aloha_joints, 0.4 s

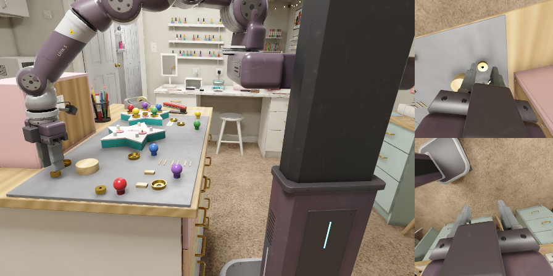R joints 14 23 31 115 0 11 -91, 348 -257 178, 0 0 -100, 98 -22 0, 63. L joints 100 73 21 43 1 41 47, -24 705 48, 1 3 -100, 53 85 3, 35. Torso joints 867. Base. Camera -646 351 348, 93 -10 -35, -10 -100 2
[1.739, 1.282, 0.372, 0.745, 0.025, 0.714, 0.822, 0.37, 0.237, 0.403, 0.547, 2.003, -0.006, 0.189, -1.580, 0.67, 0.867, 0.000, 0.000, 0.000]

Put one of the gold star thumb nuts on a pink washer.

[1.734, 1.314, 0.342, 0.722, 0.008, 0.757, 1.188, 0.40, 0.237, 0.403, 0.547, 2.003, -0.006, 0.189, -1.580, 0.67, 0.867, 0.000, 0.000, 0.000]
